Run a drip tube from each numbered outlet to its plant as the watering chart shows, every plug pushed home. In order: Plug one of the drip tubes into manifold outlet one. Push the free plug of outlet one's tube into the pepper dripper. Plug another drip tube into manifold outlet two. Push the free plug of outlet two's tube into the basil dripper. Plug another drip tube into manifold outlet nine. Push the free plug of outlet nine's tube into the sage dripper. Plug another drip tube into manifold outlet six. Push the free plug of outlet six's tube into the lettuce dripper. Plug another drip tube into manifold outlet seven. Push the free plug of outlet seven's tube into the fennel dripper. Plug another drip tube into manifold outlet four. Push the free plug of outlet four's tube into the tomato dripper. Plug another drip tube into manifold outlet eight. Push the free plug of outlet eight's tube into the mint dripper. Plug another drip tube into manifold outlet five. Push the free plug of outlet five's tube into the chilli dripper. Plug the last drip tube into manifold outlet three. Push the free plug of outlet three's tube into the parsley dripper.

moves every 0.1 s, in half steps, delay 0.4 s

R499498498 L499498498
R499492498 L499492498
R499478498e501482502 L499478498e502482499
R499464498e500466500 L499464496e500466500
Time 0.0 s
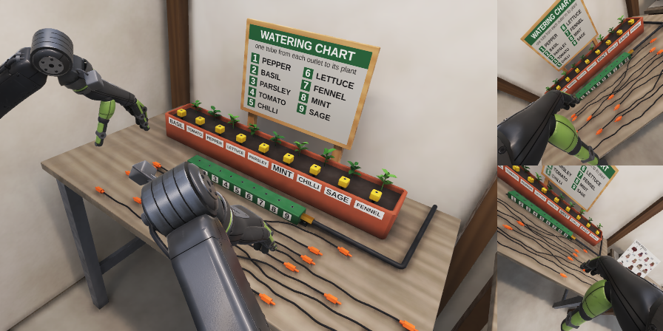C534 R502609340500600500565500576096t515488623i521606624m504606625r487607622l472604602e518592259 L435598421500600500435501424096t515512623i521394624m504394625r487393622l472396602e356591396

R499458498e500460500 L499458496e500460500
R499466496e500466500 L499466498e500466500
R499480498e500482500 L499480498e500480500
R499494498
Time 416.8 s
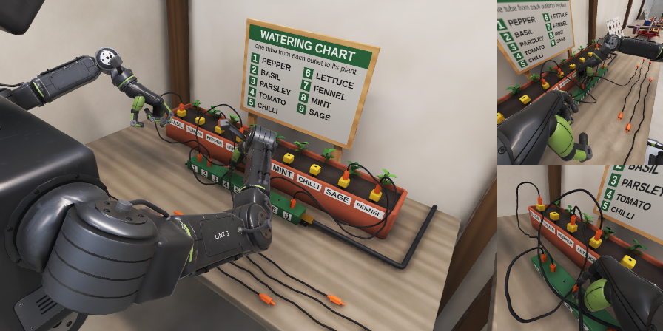C534 R498650467459591506520502598000t515536623i516558624m507545563r490542556l478542551e508615364 L439619467513586450406494466026t516482607i517424608m506457575r490460566l479461559e352601443

R508496493
hold
hold
hold
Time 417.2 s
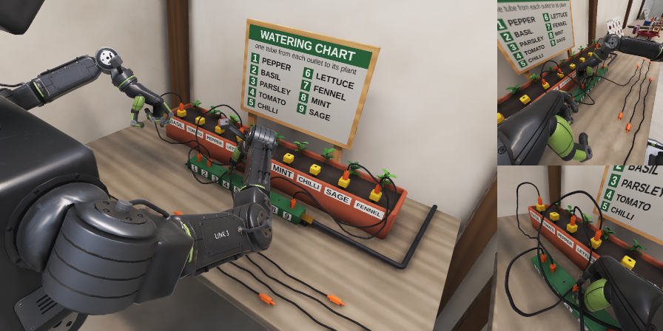C534 R500650466459591506520503598000t515536623i516558624m507545563r490542556l478542551e509615364 L440619466513586450406494466026t516482607i517424608m506457575r490460566l479461559e352601443

hold
R500500496
R502502495
R502504495
R503508497499500498500
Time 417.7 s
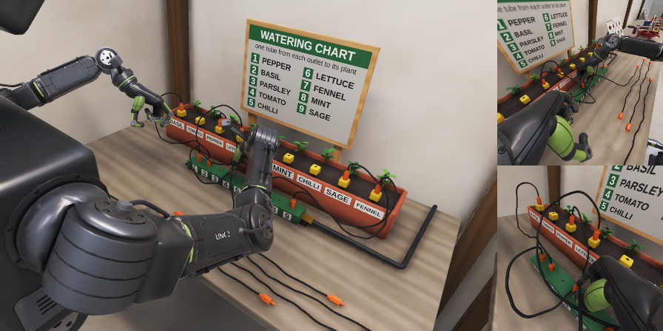C534 R500650466459591506520503598000t515536623i516558624m507545563r490542556l478542551e509615364 L440619467513586450406494466026t516482607i517424608m506457575r490460566l479461559e352601443

R501508497
R499508496
R500508496
R500508496
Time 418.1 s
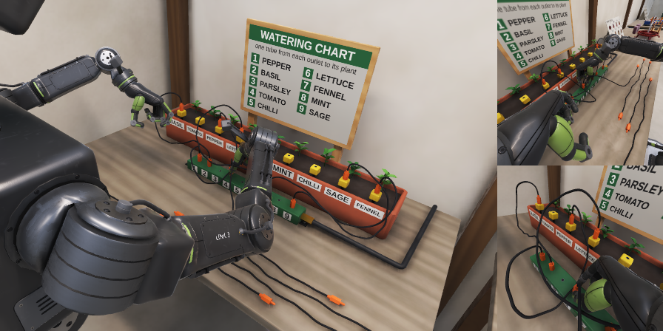C534 R501651465459591506520503598000t515536623i516558624m507545563r490542556l478542551e509616363 L440619467513586450406494466026t516482607i517424608m506457575r490460566l479461559e352601443

hold
hold
hold
hold
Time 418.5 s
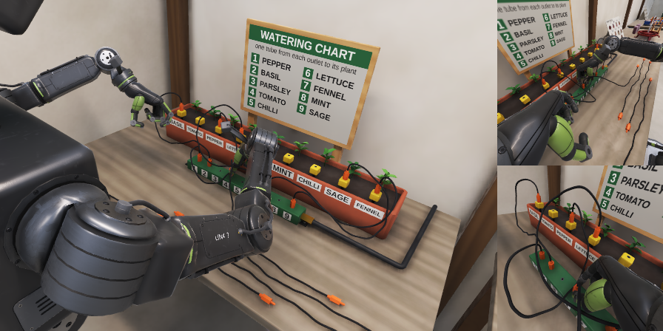C534 R501652465460591506520502598000t515536623i516558624m507545563r490542556l478542551e509616363 L439619466513586450406494466026t516482607i517424608m506457575r490460566l479461559e352601443

hold
R500510496t503525490i505477490r500501499
R500516494t503526488i505475488
R499522492
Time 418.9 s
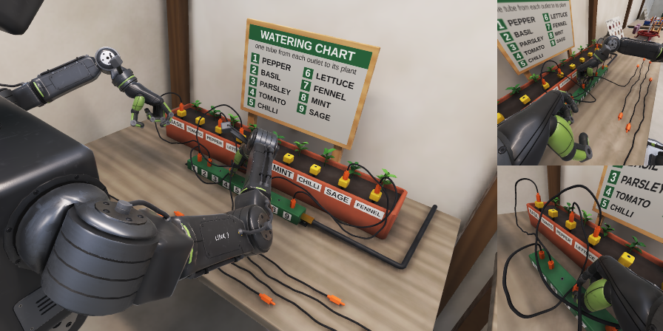C534 R501652465460591506520502598000t515536623i516558624m507545563r490542556l478542551e509616363 L440619466513586450406494466026t516482607i517424608m506457575r490460566l479461559e352601443

R499528492t503526488
R501530491
R499528492
R500518494
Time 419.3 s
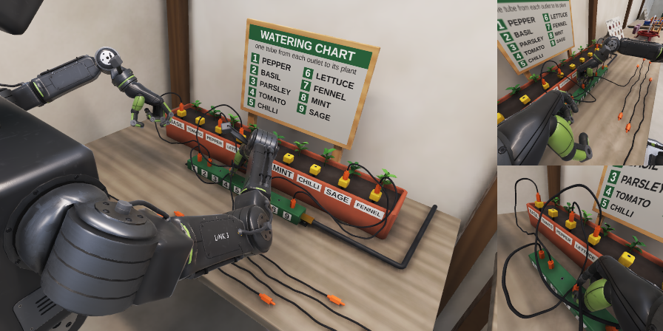C534 R501653465460591507520502598000t515537623i516558624m507545563r490543556l478542551e508616363 L439619466513586450406494466026t516482607i517424608m506457575r490460566l479461559e352601443

R500510494
R499504496
R499500498
R499498498
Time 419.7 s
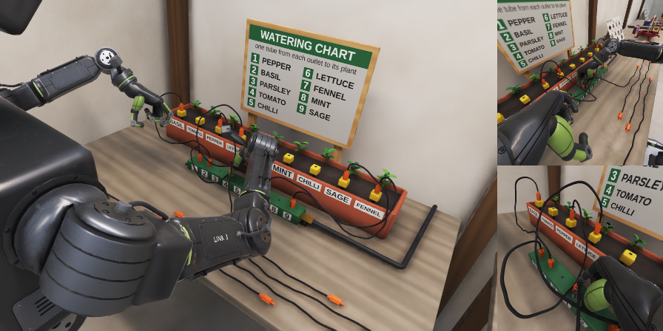C534 R501654465460591507520501598000t516537623i516558624m507545563r490543556l478542551e508617363 L439619466513586450406494466026t516482607i517424608m506457575r490460566l479461559e352601443

hold
hold
R500496496t502524490i504477490
R500494496t502522491i504479491
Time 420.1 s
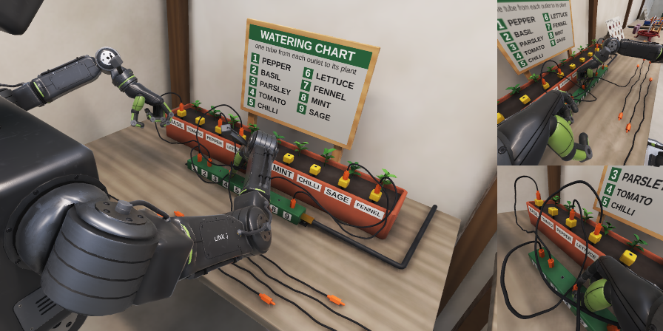C534 R501654465460591506520503598000t516537623i516558624m507545563r490543556l478542551e508616363 L440619467513586450406494466026t516482607i517424608m506457575r490460566l479461559e352601443

Rt502521492
R499494498i502480492
Rt503520492
Rt503520493i504481493
hold
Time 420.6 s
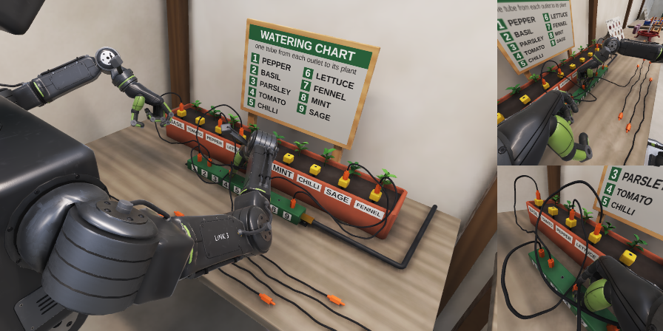C534 R501654465460591506520503598000t515537623i516559625m507545563r490543556l478542551e508616363 L440619467513586450406494466026t516482607i517424608m506457575r490460566l479461559e352601443

Rt503519493
hold
hold
Ri499481492
R499498498t502511496i498487495m500500502r500499502l501499501
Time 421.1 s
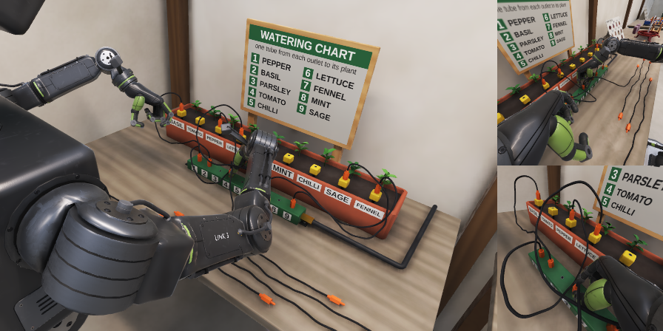C534 R501653465460591505520503598000t515537624i520559626m507545563r490543556l478542551e508616363 L440619466513586450406494466026t516482607i517424608m506457575r490460566l479461559e352601443

R499500498t501496500i496502499m500499507r500498506l501498503
Rt501485501i496513500m500500508l501498505
R505494496t502484501i498515500
R510486494t501485500i498514500m500500502r500500502l500499503
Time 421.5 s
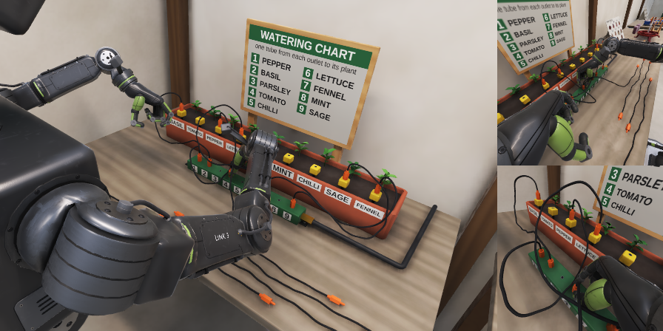C534 R501653465460591505520503598000t514537624i519559625m507545563r490542556l478541551e508616363 L440619466513586450406494466026t516482607i517424608m506457575r490460566l479461559e352601443

R520470492t500494500i499505500m499500502r500500502
R526452490t500499500m499499503r500500502l500500502
R529432487i500499500r500500502l500500502
R532418483499500498500m500500502r500500502
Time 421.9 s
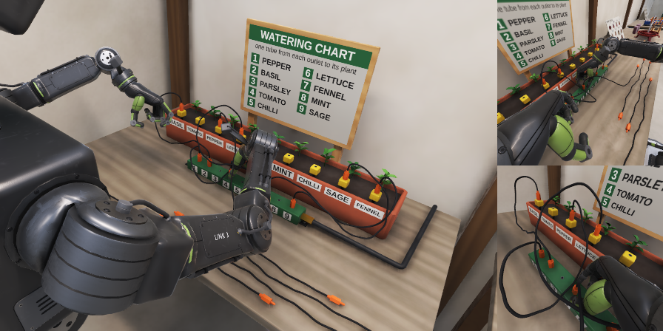C534 R502652465460591506520503598022t515522625i516572625m507544571r490541562l479539556e509616363 L439619467513586450406494466026t516482607i517424608m506457575r490460566l479461559e352601443

R531404481498500490500r500500502l500500502
R527400476495500483500e533450502
R520408475496500478500
R517422478496500478500
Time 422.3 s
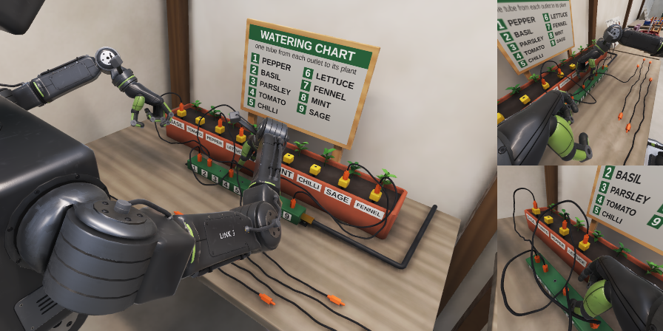C534 R508639463460592506520503598023t515520625i515574625m506543574r490541564l479539559e514611363 L440619466513586450406494466026t516482607i517424608m506457575r490460566l479461559e352601443

R511448483496498484500
R506470489497498493500
hold
hold
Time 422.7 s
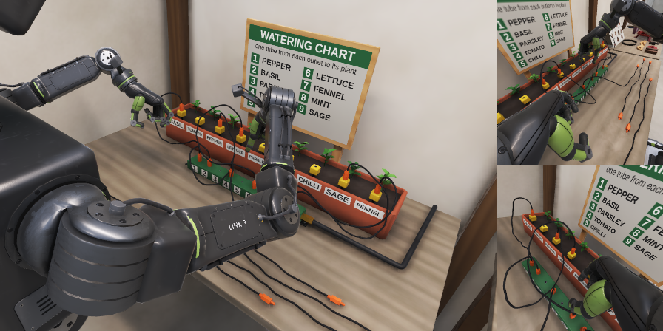C534 R513620459475597503521502598023t515521625i515573625m506544574r490541566l479539560e520602363 L440619466513586450406494466026t516482607i517424608m506457575r490460566l479461559e352601443

hold
hold
hold
Rt500497500i500504501
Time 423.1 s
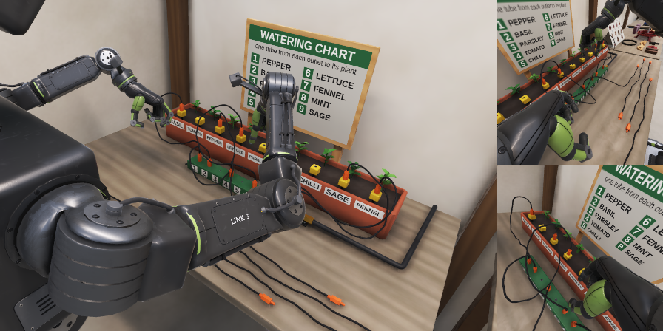C534 R515616458478597502520503598023t515521625i515573625m506544574r490541566l479539560e521599363 L440619467513586450406494466026t516482607i517424608m506457575r490460566l479461559e352601443

Rt499487502i499515502
Rt500475501i500523501
Rt500472498i500524498
Rt501479497i501518497
Rt500489497
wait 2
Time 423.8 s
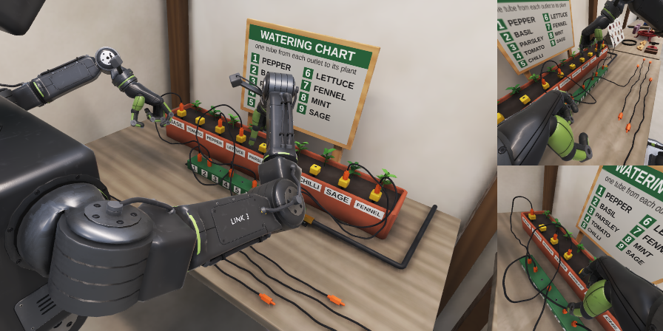C534 R514616458478597502520503598050t515503626i515592627m506544574r490541566l479539560e521599363 L440619467513586450406494466026t516482607i517424608m506457575r490460566l479461559e352601443

hold
hold
hold
hold
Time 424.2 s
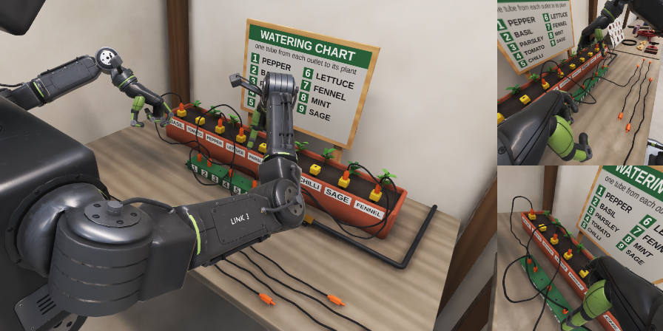C534 R514616458478597502520503598071t515488623i515605624m506544574r490541566l479539560e521599363 L440619467513586450406494466026t516482607i517424608m506457575r490460566l479461559e352601443

Lt501501503i499497505
Lt502509513i498488514
Lt501519517i498477516
Lt498526513i500475510
Lt499521504
Lt498512499
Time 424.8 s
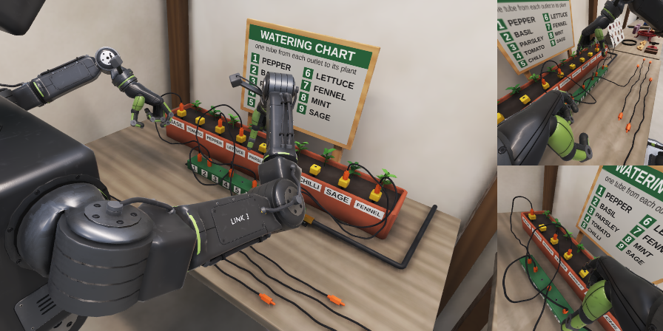C534 R514616458478597502520503598072t515488623i515605624m506544574r490541566l479539560e521599363 L440619467513586450406494466031t517484611i515420614m506457575r490460566l479461559e352601443

Lt499505499
hold
hold
hold
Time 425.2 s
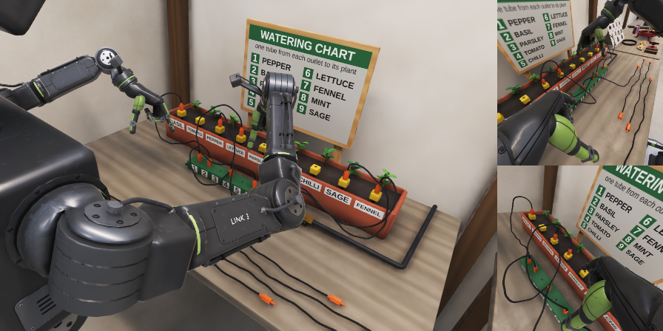C534 R514616458478597502520503598072t515488623i515605624m506544574r490541566l479539560e521599363 L440619467513586450406494466069t516510623i515395624m506457575r490460566l479461559e352601443

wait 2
R511498474499502498500t500515502i499484501 L508492493503502492500t500490501i500515501
R525500447500506496500t500517499i499482497 L515486488509502484500t500489501i500516501
R536504422500508496500t500516497i500484495 L521480483514504475500t500487501i500515501
R543506406499508496500t500511490i501486483 L525476482516506470500t500488500i500512500
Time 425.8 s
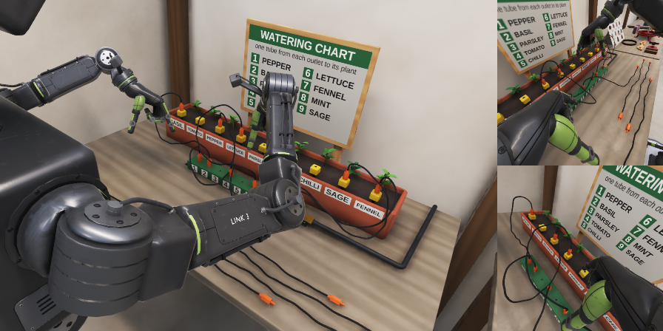C534 R514616458478597502520503598072t515488623i515605624m506544574r490541566l479539560e521599363 L440619467513586450406494466071t515512623i515395624m506457575r490460566l479461559e352601443

R545506401498508494500t501512484i501489486 L525474482517506467500t500487500i500513500e484512487
R545506401498508494500t501511486i500495491 L525476482517504466500t500488500i500512500
R545506401496508495500t500505492i500497497 L526476484517504466500t500488500i500505500
R547506400496508495500t500502498i500502500 L528478483517506466500t500489500i500505500
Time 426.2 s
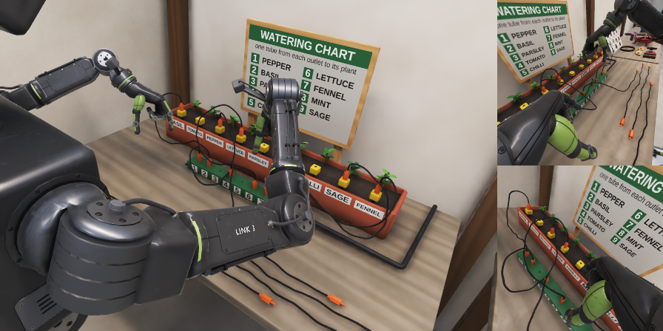C534 R520617445481598503525502597045t515505622i515586620m506544574r490541566l479539560e528605351 L444616465524587456406510469050t515500624i515412625m506457575r490460566l479461559e350603441

R547510400496508495500t500502499i501496498m500500499l500500499 L528476483517506466500t500499500m500500499
R547514400498508494500i500499499m500499500 L527478481517506467500t500497499i500509499m501500498r500500498l500500499
R544522403498508494500t500504499i501495499m500500499r500500499 L527478481517506467500t500501500i500501500m501500500r500500501l500500501
R543530406496508495500t500501500i500500501m500500501r500499500 L528478483517506467500t500493499i500505499m500500499r500500499l500500499
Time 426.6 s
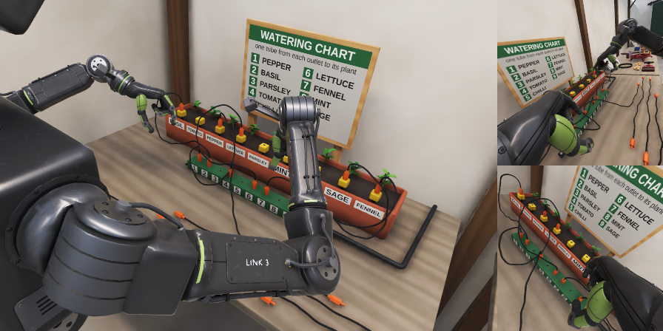C534 R530619424486599502531502595029t516517607i516577608m506544574r490541566l479539560e535609332 L450611462543583466410537476030t515485624i515424625m506457575r490460566l479461559e347608438

R543536406496508495500t500499500l501500501e505490393 L524480484516506470500t500497500i500497500m500500501r500500501l500500501
R544538408498508494500r500500501 L519484488513504473500t500496500i500503500l501500500
R542540409497508493500t500499500i500501500 L513490490508502482500t500501501i500497501l500500501
R542540409497510493500 L507494495503502492500
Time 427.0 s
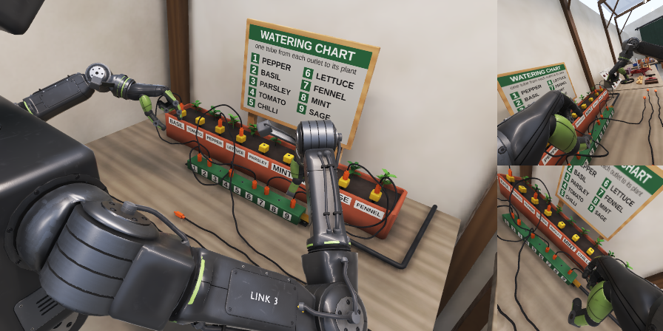C534 R540623403490599502538502593024t516519606i517574607m506544574r490541565l478539559e538611310 L457606458562574474422561486024t515482624i515429625m507457573r490460566l479461559e350615434

R541540407498510494500 L501496497t500501500
R540540409498508494500 L499498498499500498500
R535546420498508494500
R528554433499506496500e497384448
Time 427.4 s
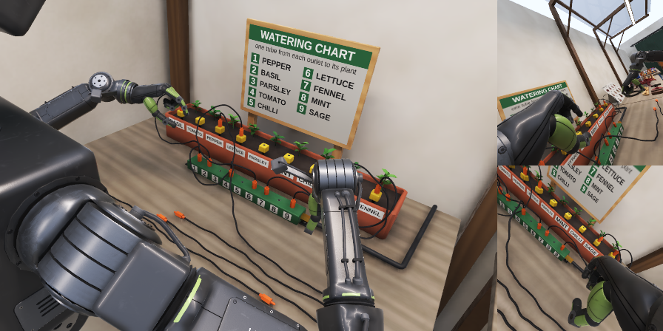C534 R550632382495600500543502590026t516518606i516575608m506544575r490540566l479539560e537605285 L461603456573565478432573494021t515479624i516429625m507457574r490460566l479461560e353621432

R517562457499504496500e501422476
R508566477
R501558491
R499542496
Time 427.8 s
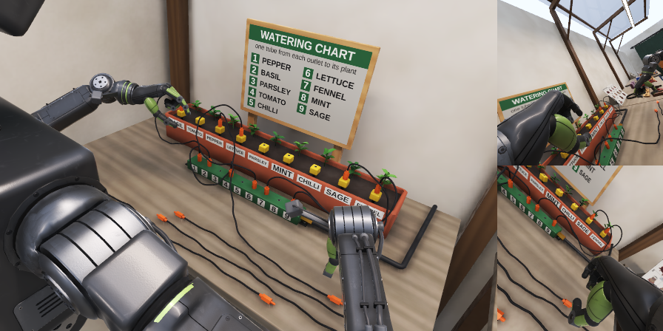C534 R559642364499600499549501587026t516518606i516575608m506544575r490540566l479539560e535585267 L462603456573564478433574494022t515479624i516427626m507457574r490460566l478461560e354621432

R497522499
R497508499
hold
hold
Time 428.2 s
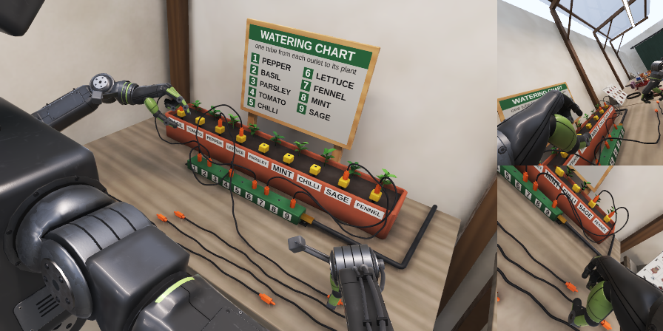C534 R561655359500600499550501587026t516518606i516575608m506544575r490540566l479539560e533588267 L462603456573564478433574494022t515479624i516427626m507457574r490460566l478461560e354621432

hold
hold
hold
R496496501 L496498500
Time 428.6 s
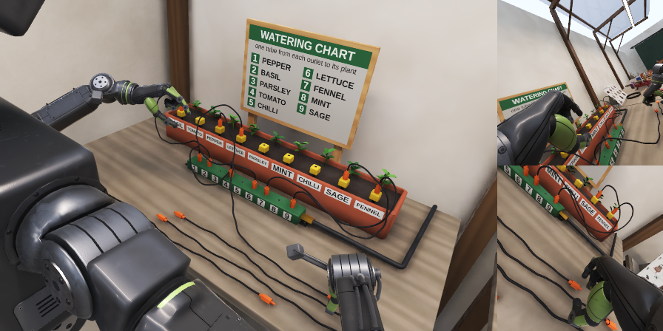C534 R561658359500600499550501587026t516518606i516575608m506544575r490540566l479539560e533590267 L462603456573564478433574494022t515479624i516427626m507457574r490460566l478461560e354621432

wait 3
R505508502t501505500i501495500
R512518508500502500500
R517528511i501495500
R519532510500502500500i500495500
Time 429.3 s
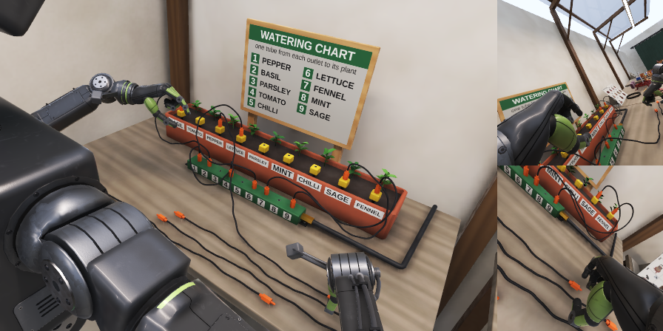C534 R560657360500600499550501586026t516518606i516575608m506544575r490540566l479539560e533590267 L462603456573564478433574494022t515479624i516427626m507457574r490460566l478461560e353621432

R511530506500504500500i500495500
R503526503t499496500i500495500
R500520500i500495500
R500514500500502500500i501495500
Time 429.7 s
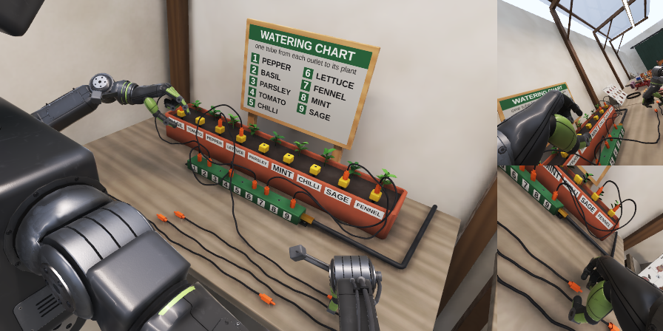C534 R564663361500600498551501586019t517523606i517570608m506544575r490540566l479539560e532600270 L462603456573564478433574494022t515479624i516427626m507457574r490460566l478461560e353621432

Rt500498500i501495500
Ri501495500
Ri500495500
Ri500495500
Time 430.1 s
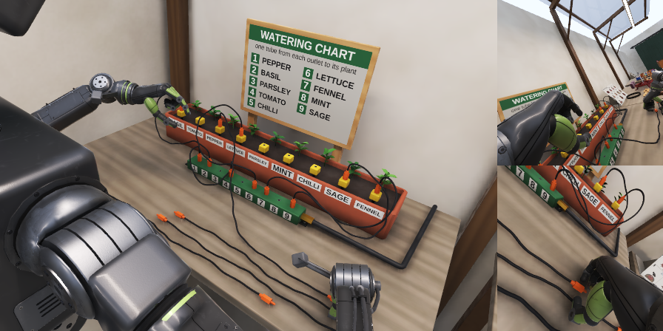C534 R565668362500600498552501585019t516520606i518564608m506544575r490540566l479539560e531604271 L461603456573564478433574494022t515479624i516427626m507457574r490460566l478461560e353621432

Ri500495500
Ri501495500
Ri501495499
Ri501495499
